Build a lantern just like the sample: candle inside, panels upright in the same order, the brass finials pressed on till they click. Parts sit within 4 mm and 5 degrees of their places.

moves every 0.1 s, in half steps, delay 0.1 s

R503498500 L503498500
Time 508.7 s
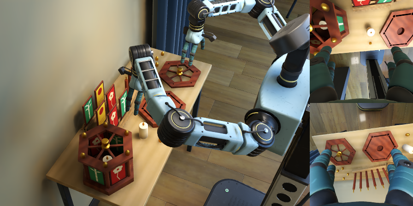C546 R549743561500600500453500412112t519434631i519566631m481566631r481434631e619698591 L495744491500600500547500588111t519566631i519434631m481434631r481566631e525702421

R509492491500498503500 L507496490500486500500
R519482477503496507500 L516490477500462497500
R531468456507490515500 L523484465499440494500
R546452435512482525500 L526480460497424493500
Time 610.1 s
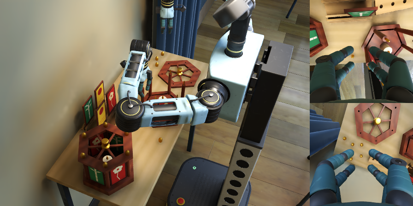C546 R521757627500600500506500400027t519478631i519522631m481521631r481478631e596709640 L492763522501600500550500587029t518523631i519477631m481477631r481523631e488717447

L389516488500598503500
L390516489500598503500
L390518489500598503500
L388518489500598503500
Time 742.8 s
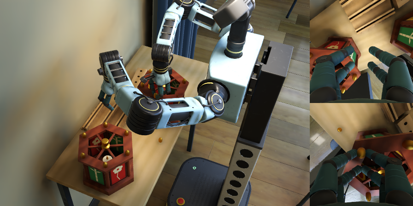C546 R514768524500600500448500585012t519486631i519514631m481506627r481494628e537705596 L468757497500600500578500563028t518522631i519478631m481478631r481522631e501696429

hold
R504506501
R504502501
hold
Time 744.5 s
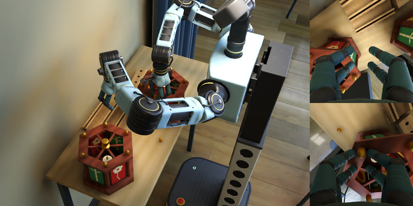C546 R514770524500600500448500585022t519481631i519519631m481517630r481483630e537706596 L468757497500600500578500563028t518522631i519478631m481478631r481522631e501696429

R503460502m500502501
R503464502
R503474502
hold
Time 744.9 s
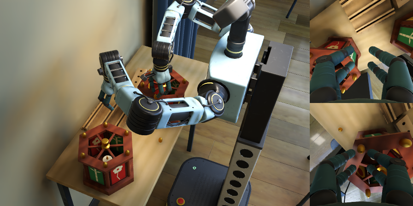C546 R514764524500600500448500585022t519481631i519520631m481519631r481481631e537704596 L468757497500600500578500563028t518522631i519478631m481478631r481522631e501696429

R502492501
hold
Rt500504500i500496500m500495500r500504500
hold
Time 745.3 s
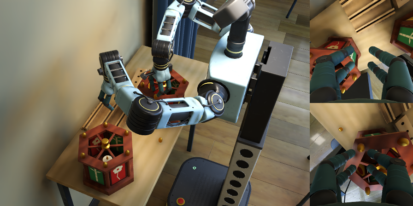C546 R514763524500600500448500585022t519481631i519520631m481519631r481481631e538703596 L468757497500600500578500563028t518522631i519478631m481478631r481522631e501696429

Ri500496500r500504500
Rt500504500i500496500m500495500r500504500
Rt500504500i500496500m500495500r500504500
Ri500496500m500495500r500504500
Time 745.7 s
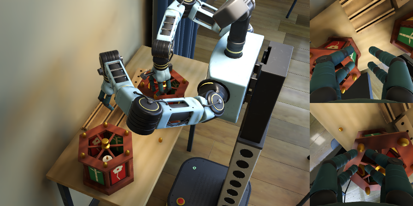C546 R514763524500600500448500585012t519486631i519515631m481514631r481486631e538703596 L468757497500600500578500563028t518522631i519478631m481478631r481522631e501696429

Rt500504500i500496500m500495500r500504500
Rt500504500i500496500m500495500r500504500
Ri500496500m500495500r500504500
Rt500504500i500496500m500495500r500504500
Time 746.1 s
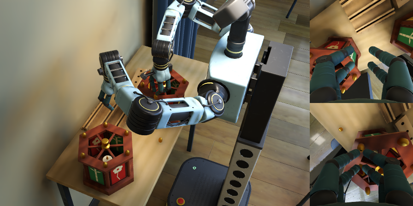C546 R514763524500600500448500585003t519491631i519510631m481508631r481490631e538703596 L468757497500600500578500563028t518522631i519478631m481478631r481522631e501696429

Rt500504500i500496500r500504500
Ri500496500m500498500r500505500
R503502502t500503499i500494498m500493497r500507498
R503504502t500514492i500477487m500476486r500523487
R503506502t500510495i500484492m500482491r500516491
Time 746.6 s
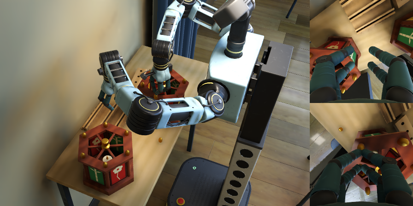C546 R514763524500600500448500585000t519494631i519507631m481506632r481493632e538703596 L468757497500600500578500563028t518522631i519478631m481478631r481522631e501696429

R503508500t500503499i500495498m500493497r500506497
R503512500t500501500i500496499m500495498r500504498
R503516500i500497498r500504498
R503518502m500495498
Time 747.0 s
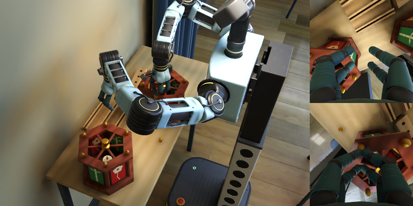C546 R514765524500600500448500585000t519495630i519506631m481505631r481493631e537704596 L468757497500600500578500563028t518522631i519478631m481478631r481522631e501696429

R503524502t500503498i500493497m500491496r500508496
R503528502i500493497r500509496
Rt500503499
hold
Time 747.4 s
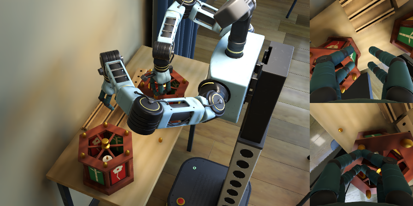C546 R514766523499600499448500585000t519495629i519506630m481505631r481493631e537704597 L468757497500600500578500563028t518522631i519478631m481478631r481522631e501696429

hold
R502490501501500498500t500503500i500494498m500493497r500507497
R504464498t500501500i500498499m500498499r500502499
R508454481500502500500t500499500i500501500m500501500r500499500
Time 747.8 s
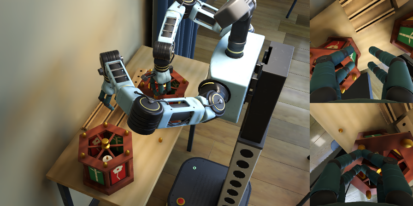C546 R514765524498600499448500585000t519496629i519506630m481505631r481493631e537704597 L468757497500600500578500563028t518522631i519478631m481478631r481522631e501696429

R516458460500506500500t500494500i500506500m500509500r500494500
R527488431500512500500t500485501i500514501m500517500r500486500
R532520410501520498500t500485502i500513501
R533552398501522498500t500489501
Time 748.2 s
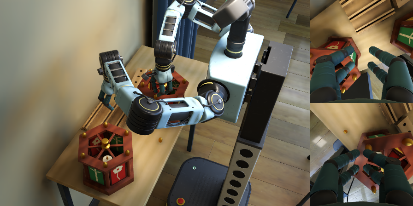C546 R516761517499600499451500587011t519486630i519514630m481515632r481485631e537702593 L468757497500600500578500563028t518522631i519478631m481478631r481522631e501696429

R531574400501522498500i500506501
R526598418500518500500t500498500i500503500
R521616439498512499500e485540431
R516630463e487552449
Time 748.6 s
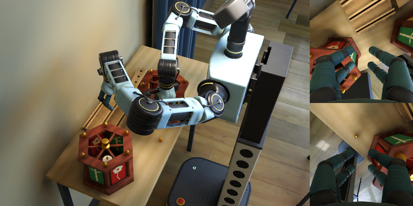C546 R520772502500600501461499592026t519479631i519521631m481522632r481478631e533705578 L468757497500600500578500563028t518522631i519478631m481478631r481522631e501696429

R511638478
R507640490499502502500
R504636498e493574483
R503614502e494578491
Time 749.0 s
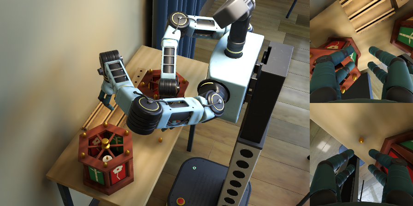C546 R521793498501600501463500593027t519479631i519522631m481522632r481478631e531713571 L468757497500600500578500563028t518522631i519478631m481478631r481522631e501696429

R505590503e498578496
R503556502e500560503
Re500534503
R503512502
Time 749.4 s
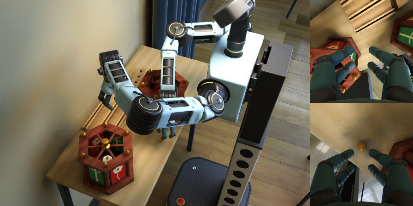C546 R521806499500600500463500593027t519479631i519522631m481522632r481478631e531724570 L468757497500600500578500563028t518522631i519478631m481478631r481522631e501696429

hold
hold
hold
R502514501
R502528501e502528497
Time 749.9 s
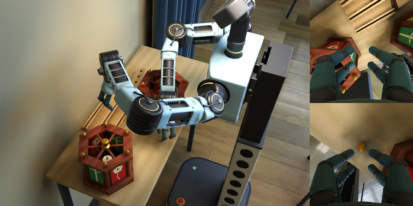C546 R521807499500600500463500593027t519479631i519522631m481522632r481478631e531726570 L468757497500600500578500563028t518522631i519478631m481478631r481522631e501696429

R502538501e504542498
R504538501t500505500i500496500m500494499r500506499e504542501
R504530501r500506499
R503520502i500496500m500494500r500505500
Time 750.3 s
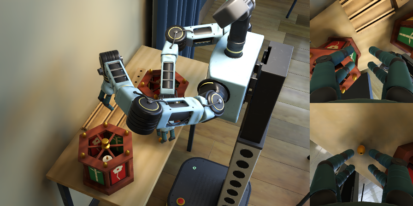C546 R521812499500600500463500593026t519479631i519522631m481522631r481479631e531730570 L468757497500600500578500563028t518522631i519478631m481478631r481522631e501696429

R502510501t500505500i500496500m500495500r500504500
Rt500504500i500496500m500495500r500504500
R502502501i500496500r500504500
Ri500498499m500498499r500502499
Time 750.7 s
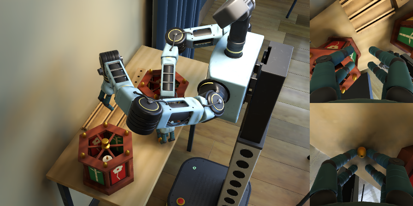C546 R521814499500600500463500593016t519485631i519517631m481515631r481485631e531732570 L468757497500600500578500563028t518522631i519478631m481478631r481522631e501696429

Rt500505498i500492497m500493497r500507497
Rt500509496i500486494m500487494r500512495
R502496501t500510496i500484494m500486494r500513495
R504476501t500510496i500484494r500510496
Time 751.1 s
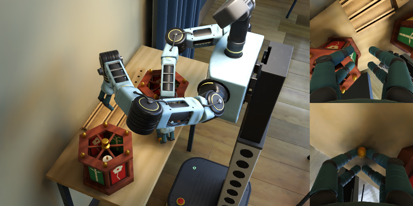C546 R521814499500600500463500593012t519487630i519515630m481506628r481493628e531732569 L468757497500600500578500563028t518522631i519478631m481478631r481522631e501696429

R506450502
R515416503
R527386504
R544368507
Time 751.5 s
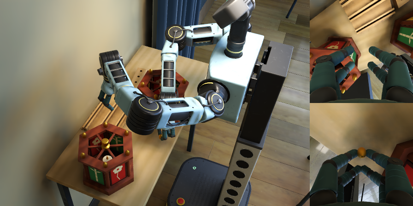C546 R522807499500600500463500593012t519487630i519515630m481505628r481494628e531729571 L468757497500600500578500563028t518522631i519478631m481478631r481522631e501696429

R561362511
R578366521
R586374534
R583382556
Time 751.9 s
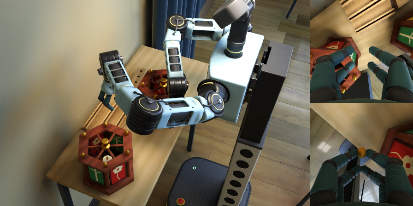C546 R531786500499600500463500593012t519487630i519515630m481505628r481494628e531720575 L468757497500600500578500563028t518522631i519478631m481478631r481522631e501696429

R571390579
R545398600
R518408613
R494428609
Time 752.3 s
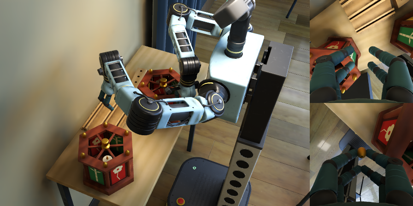C546 R540770512499600499463500593012t519487630i519515630m481505628r481494628e533711586 L468757497500600500578500563028t518522631i519478631m481478631r481522631e501696429

R482452595
R482488568501500498500
R488516541
R496524519501500498500
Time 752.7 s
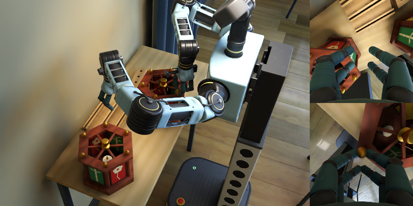C546 R538763525499600499463500593012t519487630i519515630m481505628r481494628e538709601 L468757498500600500578500563028t518522631i519478631m481478631r481522631e501696429

R500518507
hold
hold
hold
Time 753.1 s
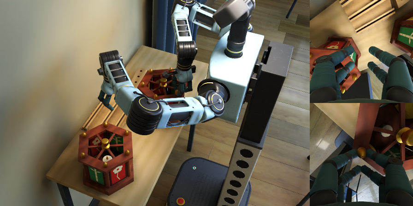C546 R538766527500600500463500593012t519487630i519515630m481505628r481494628e539711603 L468757497500600500578500563028t518522631i519478631m481478631r481522631e501696429

R503500502
hold
R504502501
R504506501
R506508499
R504512501
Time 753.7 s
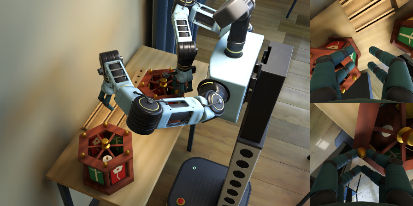C546 R538766527500600500463500593012t519487630i519515630m481505628r481494628e539711603 L468757497500600500578500563028t518522631i519478631m481478631r481522631e501696429

R504512501
R502514501
R502514501
R502512501
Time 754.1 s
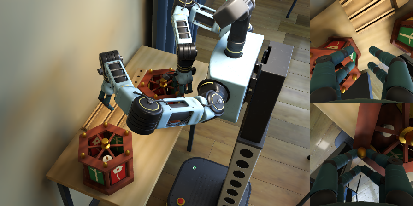C546 R538769527500600500463500593012t519487630i519515630m481505628r481494628e538712603 L468757497500600500578500563028t518522631i519478631m481478631r481522631e501696429

R503508502
hold
hold
hold
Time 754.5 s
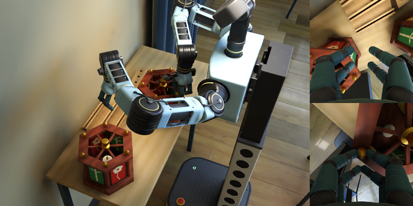C546 R538770527500600500463500593012t519487630i519515630m481505628r481494628e538713603 L468757497500600500578500563028t518522631i519478631m481478631r481522631e501696429

R503500500t500507498i500488496m500494498r500506498
Rt500502499i500496499m500498499r500502499
Rt500499500i500501500m500501500r500499500
Rt500497500i500503500m500503500r500497500
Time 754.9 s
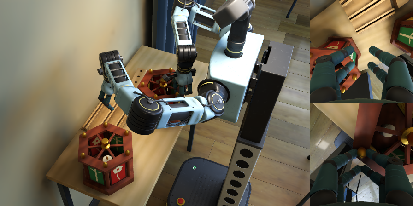C546 R538770527500600500463500593013t519486631i519515631m481506628r481493628e538713603 L468757497500600500578500563028t518522631i519478631m481478631r481522631e501696429

Rt500496500i500504500m500504500r500496500
hold
Ri500501500m500506501r500495501
Rt500499500m500507502r500494502
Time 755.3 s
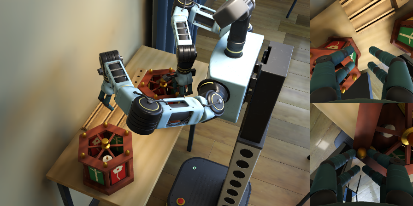C546 R538770527500600500463500593020t519482631i519519631m481510628r481489628e538713603 L468757497500600500578500563028t518522631i519478631m481478631r481522631e501696429

R503498502t500499500m500508502r500493502
R503492502m500506502r500494502
R503482502t500499500m500504501
R502470504m500503501r500497501
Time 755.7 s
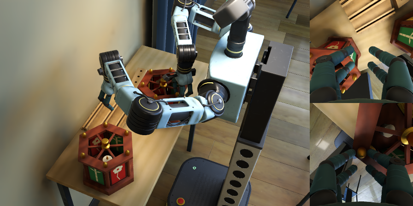C546 R538770527500600500463500593021t519481631i519519631m481517630r481483630e538713603 L468757497500600500578500563028t518522631i519478631m481478631r481522631e501696429

R500462503i500501500
R500464503
R502474501
hold
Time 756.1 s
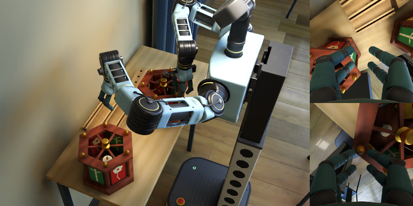C546 R538764527500600500463500593023t519481631i519520631m481519631r481481631e539711603 L468757497500600500578500563028t518522631i519478631m481478631r481522631e501696429

hold
hold
Rt500504500i500496500m500495500r500505500
R503498502
Ri500496500m500495500r500505500
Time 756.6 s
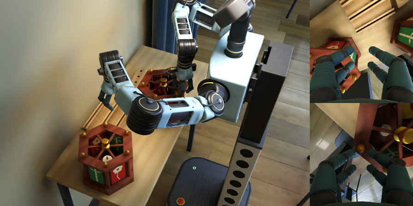C546 R538763527500600500463500593022t519481631i519519631m481519631r481481631e539710603 L468757497500600500578500563028t518522631i519478631m481478631r481522631e501696429

Rt500504500i500496500m500495500r500505500
R503498500t500504500i500496500m500495500r500505500
R503498500i500496500m500495500r500505500
Rt500504500i500496500m500495500r500505500
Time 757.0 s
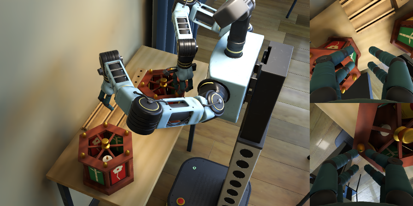C546 R538763527500600500463500593012t519487631i519515631m481513631r481487631e539710603 L468757497500600500578500563028t518522631i519478631m481478631r481522631e501696429

Rt500504500i500496500m500495500r500505500
Rt500504500i500496500m500495500r500505500
Rt500504500i500496500m500496500r500504500
Rt500504500i500496500
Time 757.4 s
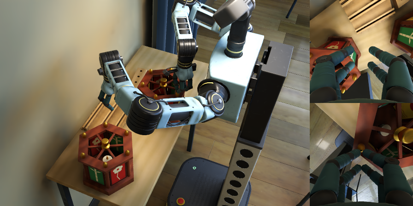C546 R538763527500600500463500593001t519492631i519509631m481507631r481493632e539710603 L468757497500600500578500563028t518522631i519478631m481478631r481522631e501696429

R503500502t500504500i500496500
R503502502t500503499i500495498m500493497r500507497
R503504502t500513492i500478488m500476486r500524486
R502508501t500509495i500485492m500482491r500518491
R502510501t500502499i500496498m500493497r500507497
R502512501t500501500m500494498r500506498
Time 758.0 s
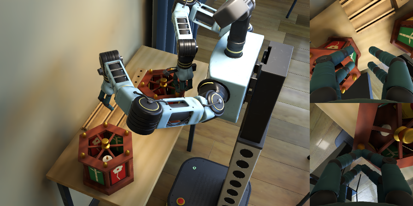C546 R538764527500600500463500593000t519495630i519506630m481505631r481495631e539710603 L468757497500600500578500563028t518522631i519478631m481478631r481522631e501696429

R503516500t500501500m500494498
R504520501i500496498m500494497r500506497
R503524502t500506497i500488494m500486492r500514492
R503526502t500503498i500492496m500489494r500511494
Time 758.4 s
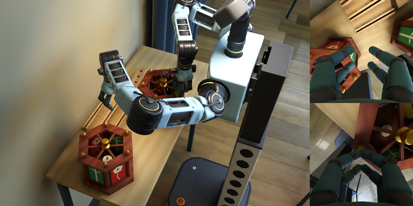C546 R538765527500600500463500593000t519496630i519507630m481506632r481494632e539711603 L468757497500600500578500563028t518522631i519478631m481478631r481522631e501696429

R502524504t500502499i500493497m500491495r500510495
R502524504t500502500m500491496r500510496
hold
hold
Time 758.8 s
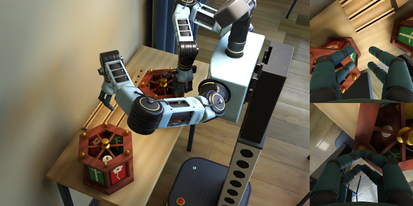C546 R538766527498600499463500593000t519497628i519508630m481506631r481494631e539711604 L468757497500600500578500563028t518522631i519478631m481478631r481522631e501696429

hold
R503490507501500498500t500501500i500496499m500495498r500505498
R502460514t500499500i500499500m500499500r500499500
R504440542500500500500t500498500i500502500m500502500r500498500
R506430575t500493501i500508501m500509500r500490500
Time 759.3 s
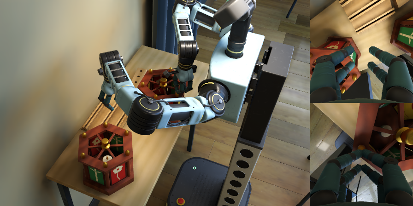C546 R538765527498600499463500593000t519496628i519507630m481507631r481494632e539711604 L468757497500600500578500563028t518522631i519478631m481478631r481522631e501696429

R512438608500500500500t500479502i500520501m500520499r500480499
R513452631t500469503i500529501m500530500r500470500
R512466643i500524500r500476499
R510474649502500497500
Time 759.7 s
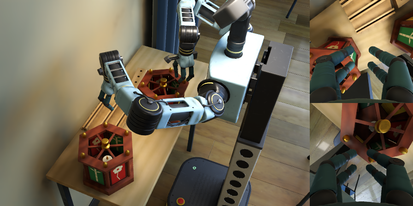C546 R538755540498600498463501593029t519478631i519523631m481522632r481477632e548709617 L468757497500600500578500563028t518522631i519478631m481478631r481522631e501696429

R510480649t500494500m500507499
R510482649
R512484650504500498500i500501500
R512486650
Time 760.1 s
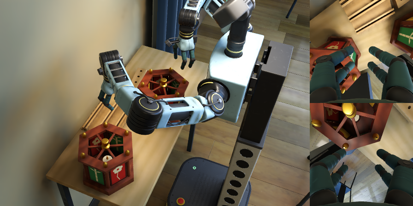C546 R539752562499600498463502593059t519463631i519538631m481538631r481462631e568713633 L468757498500600500578500563028t518522631i519478631m481478631r481522631e501696429

R512486650
R512488643504500498500
R510488622
R509492595
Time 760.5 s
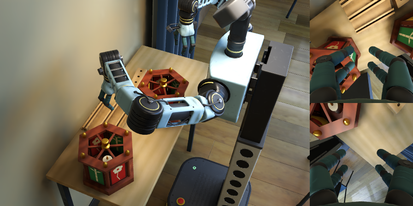C546 R541749585499600498463501593059t519462631i519538631m481538631r481462631e589717640 L468757498500600500578500563028t518522631i519478631m481478631r481522631e501696429

R506494561
hold
hold
hold
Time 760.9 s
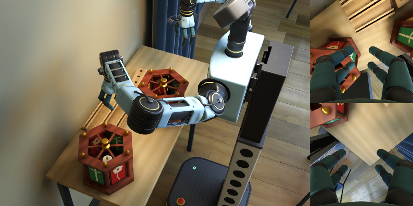C546 R542748597500600499463501593059t519462631i519538631m481538631r481462631e599718641 L468757498500600500578500563028t518522631i519478631m481478631r481522631e501696429

hold
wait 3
R501500496
hold
hold
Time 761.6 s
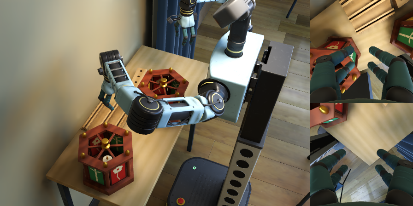C546 R542748597500600500463500593059t519462631i519538631m481538631r481462631e599718641 L468757498500600500578500563028t518522631i519478631m481478631r481522631e501696429

hold
hold
hold
hold
